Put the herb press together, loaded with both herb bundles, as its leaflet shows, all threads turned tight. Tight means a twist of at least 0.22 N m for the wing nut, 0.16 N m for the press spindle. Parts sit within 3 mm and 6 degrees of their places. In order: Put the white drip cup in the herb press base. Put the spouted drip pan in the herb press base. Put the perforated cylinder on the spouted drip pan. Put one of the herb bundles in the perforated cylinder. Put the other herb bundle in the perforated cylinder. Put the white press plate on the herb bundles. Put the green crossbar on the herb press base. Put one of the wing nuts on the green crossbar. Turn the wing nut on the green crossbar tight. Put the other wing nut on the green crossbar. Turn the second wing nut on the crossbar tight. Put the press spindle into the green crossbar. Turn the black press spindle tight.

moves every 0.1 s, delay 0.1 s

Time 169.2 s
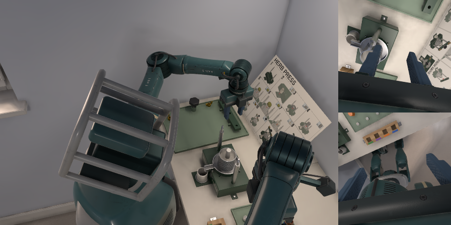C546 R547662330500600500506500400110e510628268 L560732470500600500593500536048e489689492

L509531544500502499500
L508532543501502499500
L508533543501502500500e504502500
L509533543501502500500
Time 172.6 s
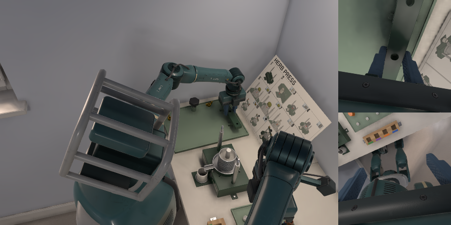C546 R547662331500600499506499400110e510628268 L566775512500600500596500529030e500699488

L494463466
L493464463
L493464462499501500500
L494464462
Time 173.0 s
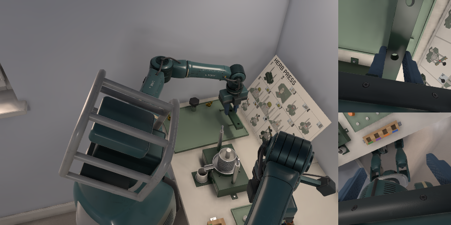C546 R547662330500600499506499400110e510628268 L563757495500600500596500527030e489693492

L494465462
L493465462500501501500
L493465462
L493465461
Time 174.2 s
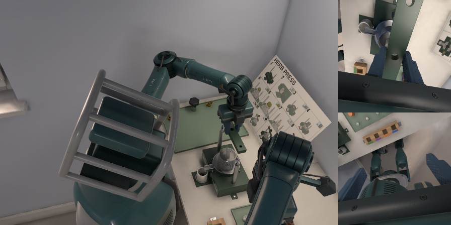C546 R547662330500600499506499400110e510628268 L554729443500600501597500525030e496686490

L498502487
hold
hold
hold
L500507500
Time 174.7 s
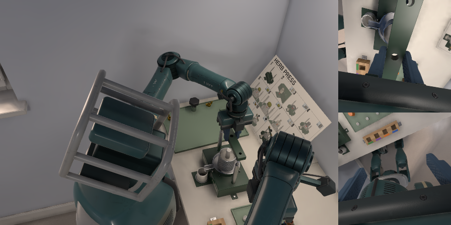C546 R547662330500600500506500400110e510628268 L554730438500600500597500524030e500687489

L501514500
L501514500
L500510500
L500505499
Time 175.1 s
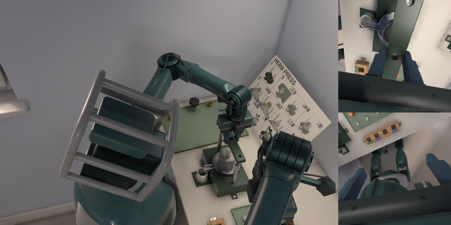C546 R547662330500600499506500400110e510628268 L554735438500600500597500524030e499688489

L500502500
hold
hold
L500502500
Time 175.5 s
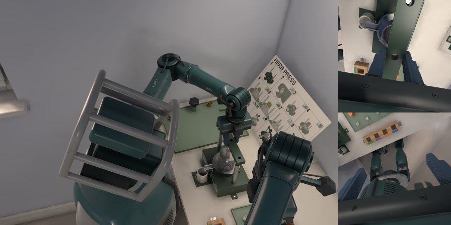C546 R547662330500600500506500400110e510628268 L554736438500600500597500524030e499688489

L500505500
L500508500
L500508500
hold
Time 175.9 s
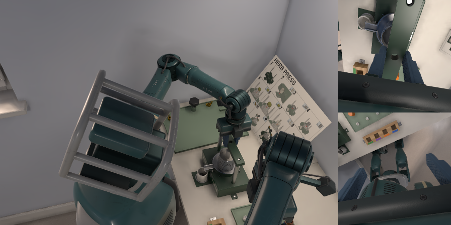C546 R547662330500600500506500400110e510628268 L554738438501600500597499524030e499689489

L500504500
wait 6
L501503500
L500503499
L499503499
L499502500
hold
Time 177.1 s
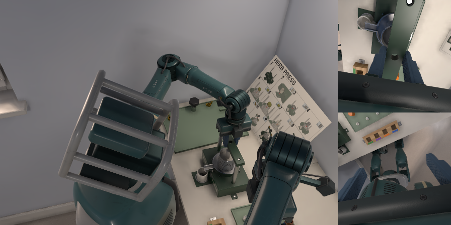C546 R547662330500600500506500400110e510628268 L554738438501600500597499524030e499689489

L499503500
L499503501
L500503502
L500503501
L501503501
hold
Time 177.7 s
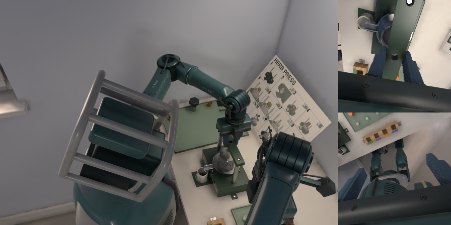C546 R547662330500600500506500400110e510628268 L554738438500600500597500524030e499689489

L502503501
L502503500
L502502499
hold
L501503498
hold
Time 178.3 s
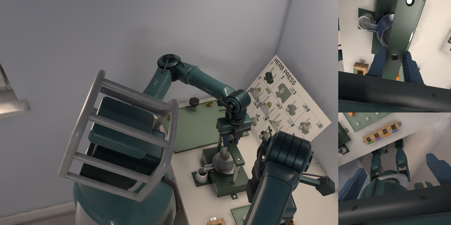C546 R547662330500600500506500400110e510628268 L554738438500600500597500524030e499689489

L501502498
L499502498
hold
L498503499
hold
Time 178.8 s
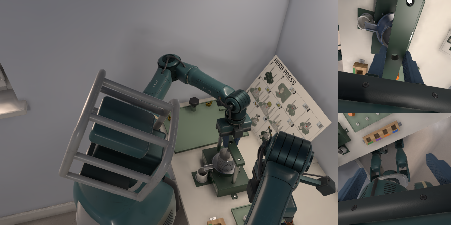C546 R547662331500600499506499400110e510628268 L554738438501600500597499524030e499689489

L497502499
L497503501
hold
L499502503
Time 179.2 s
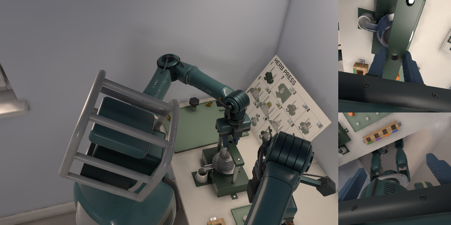C546 R547662330500600500506500400110e510628268 L553738438501600500597499524030e499689489

L500503504
hold
L500500501
L500501500
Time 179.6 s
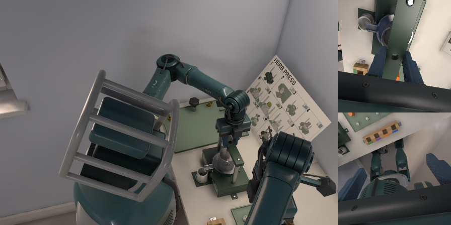C546 R547662330500600500506500400110e510628268 L553739438500600499597500524030e498690489

L500502500
L500502500
L500502500499500499500
L500502500
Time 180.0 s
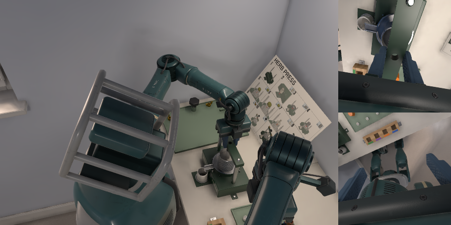C546 R547662330500600500506500400110e510628268 L553740438500600500597500524030e499690489

L500502500
L500503500
L500503500
L500503499500500499500
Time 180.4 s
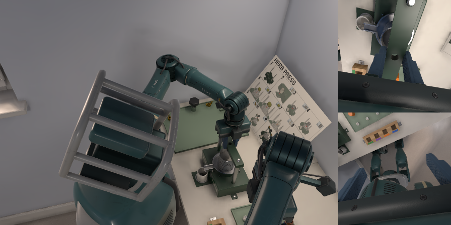C546 R547662330500600500506500400110e510628268 L553742438501600499597499524030e498690489

L500503499
L500503500
L500503500499499500500
L500504500
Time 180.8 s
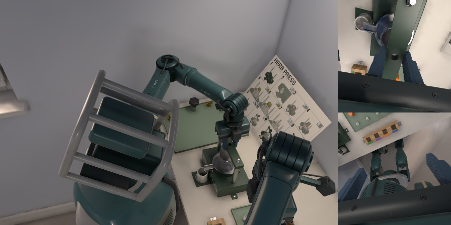C546 R547662330500600500506500400110e510628268 L553742438502600499597498524030e498690489

hold
L500503500500500500500
hold
L500503500501501500500
L500499500500500500500
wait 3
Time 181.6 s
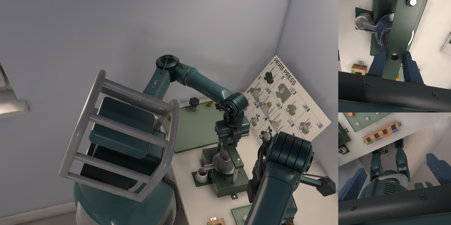C546 R547662330500600500506500400110e510628268 L553742438502600499597498524030e497691490

hold
L500500500500500500514
hold
hold
hold
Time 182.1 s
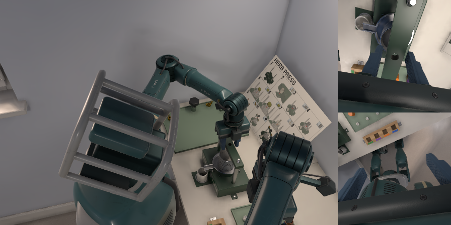C546 R547662330500600500506500400110e510628268 L553742438502600499597498524044e498691489

hold
L499493501
L498482503501500501500
L493475509501500502500
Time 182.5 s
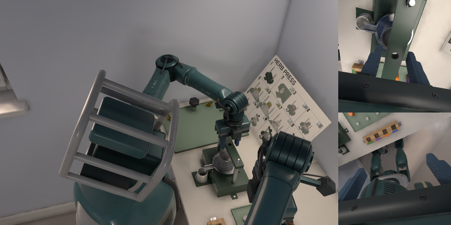C546 R547662330500600499506499400110e510628268 L553739439502600499597499524044e497690490

L486474518501500502490
L478478529500499501500
L472485536500499500500
L469495539
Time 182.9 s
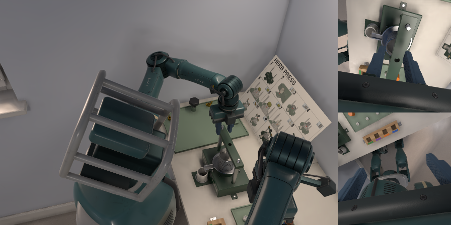C546 R547662330500600500506500400110e510628268 L546730448500600500597500525034e490688492

L470504540500499500500
L471513539
L472521538501499501500
L473525536e456503494
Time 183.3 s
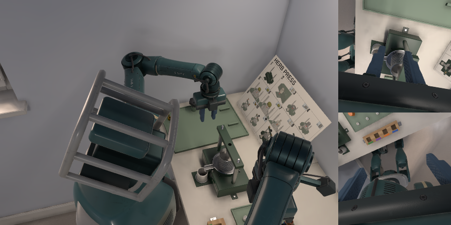C546 R547662330500600500506500400110e510628268 L533733465501600499596500526034e467690493

L473526536500499500500e458504491
Re500500501 L473526536e461503489
L473526535500499500500e466499489
L474526535501499500500e471498489
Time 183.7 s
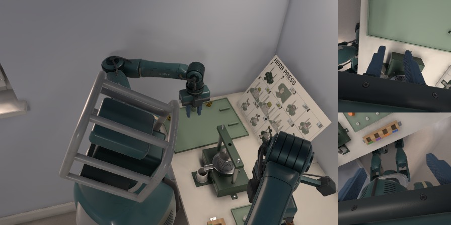C546 R547662331500600500506500400110e510628268 L521744481500600499596500527034e448691489

L474527536501499500500e475499490
L474526536e479499490
L473526536500499500500e483500492
L474526535e486500493
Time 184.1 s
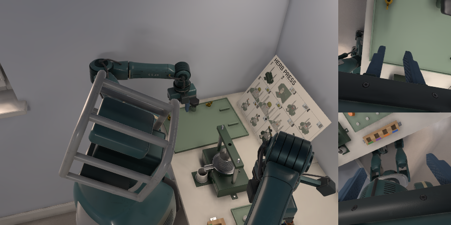C546 R547662330500600500506500400110e510628268 L507757499500600499596500529034e435691484

L475524533501499500500e490500495
L479520528501499500500e493501497
L484515520e496501499
L491509511e499502498
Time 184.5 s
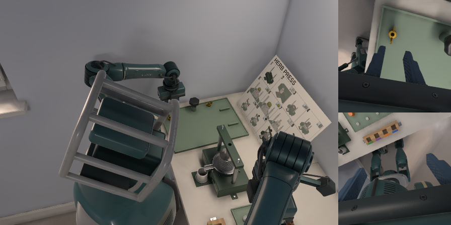C546 R547662330500600500506500400110e510628268 L499766510500600500595500530034e432691482

L497503504
L500500501
hold
hold
L500507499
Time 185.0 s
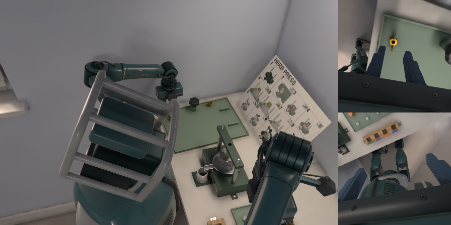C546 R547662330500600500506500400110e510628268 L497767512500600500595500530034e432691482

L500518497
L500526498
L500529499
L500525500e506505503
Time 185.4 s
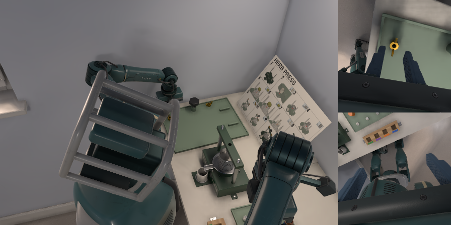C546 R547662330500600500506500400110e510628268 L497776511500600500595500530034e434691483

L500519500
L500511500
L500504500
hold
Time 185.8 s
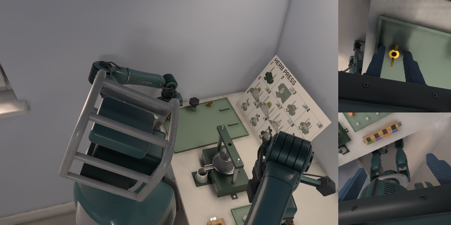C546 R547662330500600500506500400110e510628268 L497783511500600500596500530034e436693484

L500500500500500500474
hold
hold
hold
hold
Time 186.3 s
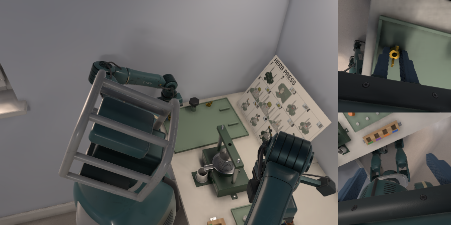C546 R547662330500600500506500400110e510628268 L497783511500600500596500530019e437693484

hold
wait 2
L501490498
L504479496
L511472488
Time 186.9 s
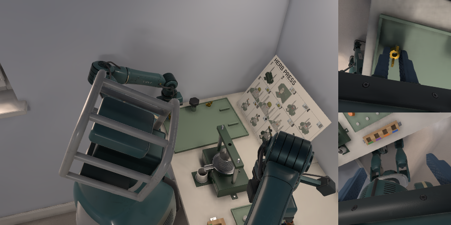C546 R547662330500600499506499400110e510628268 L498779511500600500595500530018e435692484

L519469480e500500500
L524469474500501500500
L527470472
L528470471
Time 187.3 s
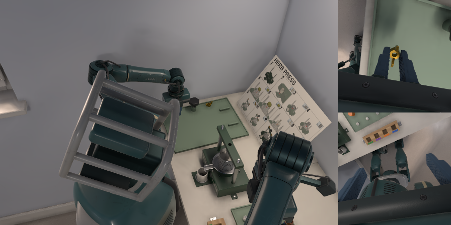C546 R547662330500600499506499400110e510628268 L506767502500600501596499529018e435692484

L528470470499501501500
L527470471
L528471471500501500500e522505509
L528471471
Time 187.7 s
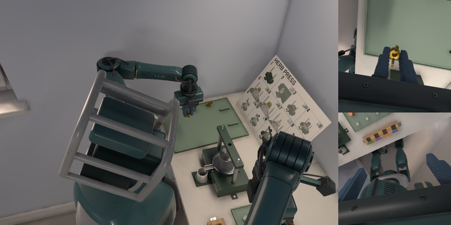C546 R547662330500600499506499400110e510628268 L518753489500600500596500528018e443691487

L528470471500502500500
L528470471
L528470471
L527470471499501500500
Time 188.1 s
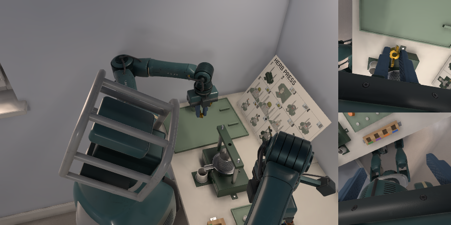C546 R547662330500600499506499400110e510628268 L533738474500600501596500526018e460691492

L528471471
L528474471500501500500
L527478472500501500500
L522484477
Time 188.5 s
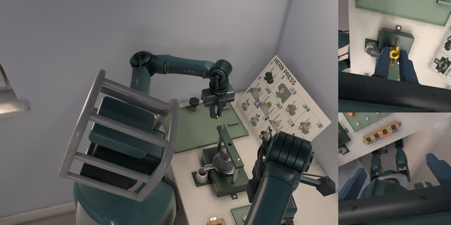C546 R547662330500600499506499400110e510628268 L545727462500600500597500525018e479688493

L516491483
L508496492
L503499498
hold
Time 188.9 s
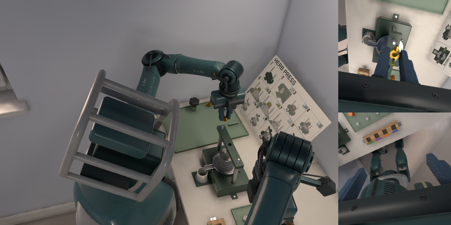C546 R547662330500600499506499400110e510628268 L549724457500600500597500525018e486687492

L500500500
L499501500
L499509500
L499517499
L500519499
L500517500
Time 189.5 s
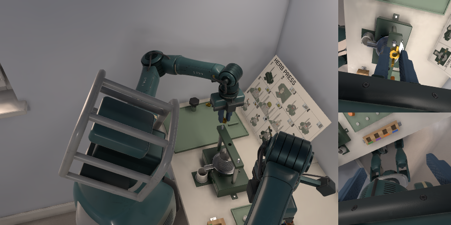C546 R547662330500600500506500400110e510628268 L549728457500600500597500525018e485688493

L500514500
L500510500
L500505500
hold
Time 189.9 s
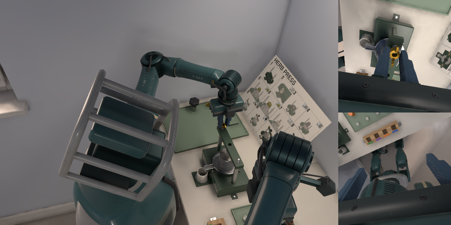C546 R547662330500600500506500400110e510628268 L549734457500600500597500525018e484689493

hold
L500500502
L500497502
hold
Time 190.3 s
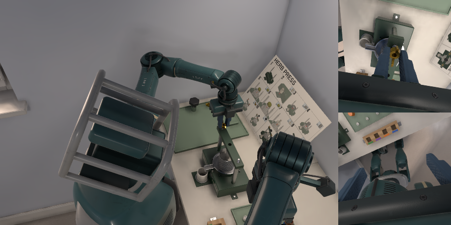C546 R547662330500600500506500400110e510628268 L549734457500600500597500525018e484689493

hold
L500502500
L500505500
L500504500
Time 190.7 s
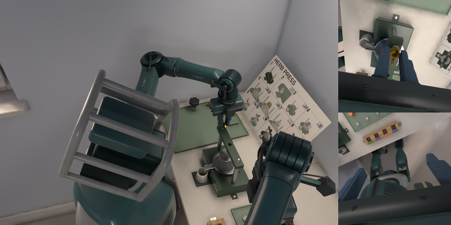C546 R547662330500600500506500400110e510628268 L549734457500600500597500525018e484689493

hold
hold
L500504500
L500506501500503500500
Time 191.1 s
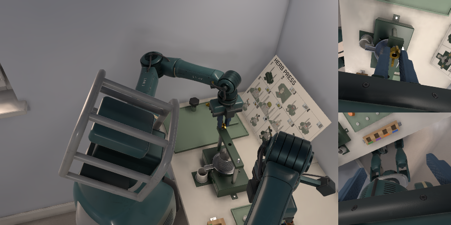C546 R547662330500600500506500400110e510628268 L549735457500600500597500525018e484689493

L500505500500517500500
L501502500500532500500
L501501500500539499500
L501500500500537499528
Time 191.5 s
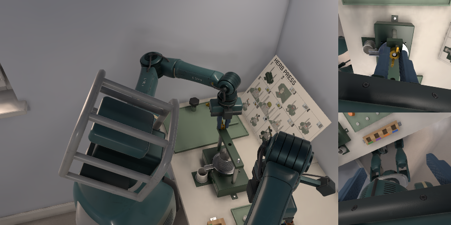C546 R547662330500600500506500400110e510628268 L549736457500600500600500492018e483690493

L501500500500523500500
L500501500500508500500
hold
L500500500500500500500
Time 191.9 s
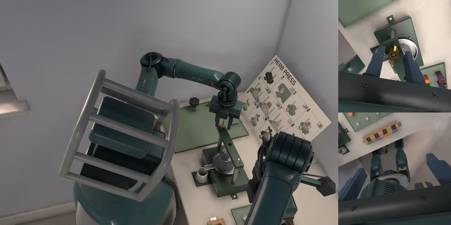C546 R547662330500600500506500400110e510628268 L549736457500600500593500464039e483690493

hold
L501499499
L504497498
L508496498
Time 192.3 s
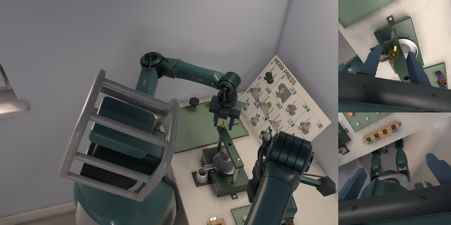C546 R547662330500600500506500400110e510628268 L549736457500600500593500464046e484690493

L512498505
L515499512
Re500500501 L516500509e511496498
L518500500
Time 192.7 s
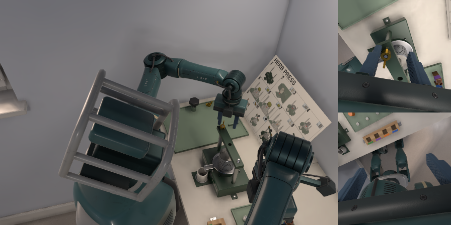C546 R547662331500600499506499400110e510628268 L554735460500600500593500464046e489689492

L516500491
L511500483
L503500479
L495500478
